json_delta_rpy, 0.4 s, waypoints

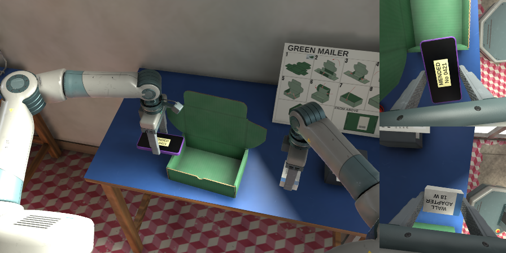R 613 -357 121, 0 0 -100, -100 2 0, 80. L 622 80 119, 0 0 -100, -100 -8 0, 75. Base. Camera -37 -312 1080, 59 25 -76, 32 -94 -6

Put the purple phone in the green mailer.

{"right": {"position": {"x": -0.1, "y": 0.0, "z": 0.4}, "grip": 0.60}, "left": {"position": {"x": -2.4, "y": -167.0, "z": -10.4}, "rotation": {"roll": -0.1, "pitch": -0.4, "yaw": -5.4}, "grip": 0.56}, "base": {"forward": 0.2, "left": 0.1, "turn_left": 0.0}}
